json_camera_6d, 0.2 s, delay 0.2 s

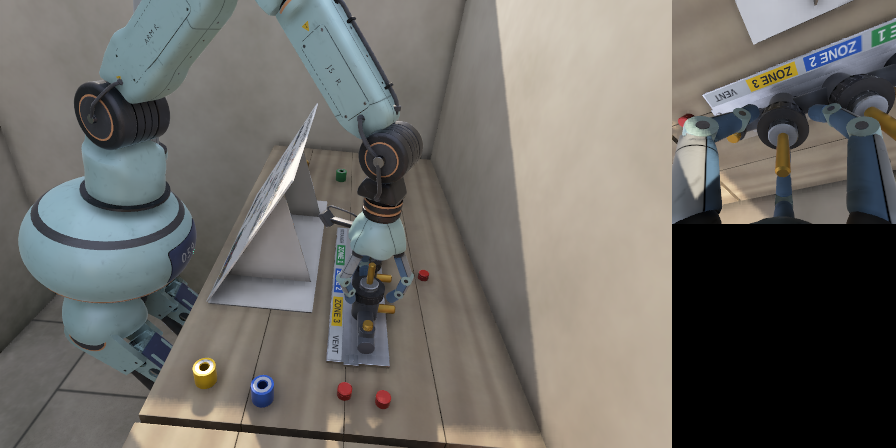R 58 110 685, -8 84 53, 79 -27 55, 64, tips 0 -40 147, 34 20 146, -35 20 147. Base. Camera 521, 8 -84 -53
{"arm": {"position": [0.058, 0.110, 0.685], "rotation": [-0.605, -0.465, 0.647, 0.793, -0.269, 0.547], "gripper": 0.064, "thumb": [0.000, -0.040, 0.147], "index": [0.034, 0.020, 0.146], "middle": [-0.035, 0.020, 0.147]}, "base": [0.000, 0.000, 0.000]}

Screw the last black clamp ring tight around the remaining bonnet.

{"arm": {"position": [0.058, 0.110, 0.685], "rotation": [-0.976, -0.176, 0.131, 0.204, -0.509, 0.836], "gripper": 0.063, "thumb": [0.000, -0.039, 0.147], "index": [0.034, 0.020, 0.146], "middle": [-0.035, 0.020, 0.147]}, "base": [0.000, 0.000, 0.000]}
